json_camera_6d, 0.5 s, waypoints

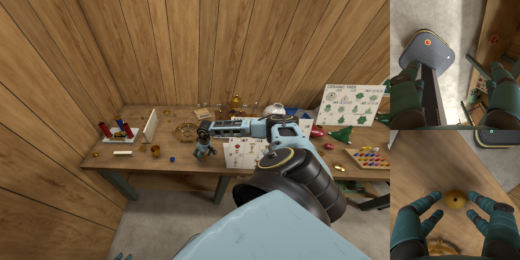R 48 152 778, 0 71 71, -74 48 -48, 42, tips 19 -29 131, 19 29 131, -19 29 131, -19 -29 131. L -254 510 430, 21 42 88, 4 -91 42, 112, tips 19 66 131, 19 -66 131, -19 -66 131, -19 66 131. Base. Head -42 45. Camera 1458, 0 -71 -71
{"right": {"position": [0.048, 0.152, 0.778], "rotation": [0.676, 0.521, -0.522, -0.737, 0.476, -0.481], "gripper": 0.042, "thumb": [0.019, -0.029, 0.131], "index": [0.019, 0.029, 0.131], "middle": [-0.019, 0.029, 0.131], "ring": [-0.019, -0.029, 0.131]}, "left": {"position": [-0.254, 0.510, 0.430], "rotation": [-0.978, 0.054, 0.202, 0.037, -0.907, 0.420], "gripper": 0.112, "thumb": [0.019, 0.066, 0.131], "index": [0.019, -0.066, 0.131], "middle": [-0.019, -0.066, 0.131], "ring": [-0.019, 0.066, 0.131]}, "base": [0.000, 0.000, 0.000], "head": [-0.731, 0.784]}

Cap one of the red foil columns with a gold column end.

{"right": {"position": [0.047, 0.169, 0.796], "rotation": [0.676, 0.522, -0.521, -0.737, 0.476, -0.480], "gripper": 0.042, "thumb": [0.019, -0.029, 0.131], "index": [0.019, 0.030, 0.131], "middle": [-0.019, 0.030, 0.131], "ring": [-0.019, -0.029, 0.131]}, "left": {"position": [-0.254, 0.510, 0.431], "rotation": [-0.978, 0.054, 0.202, 0.037, -0.907, 0.420], "gripper": 0.112, "thumb": [0.019, 0.066, 0.131], "index": [0.019, -0.066, 0.131], "middle": [-0.019, -0.066, 0.131], "ring": [-0.019, 0.066, 0.131]}, "base": [0.000, 0.000, -0.001], "head": [-0.732, 0.783]}
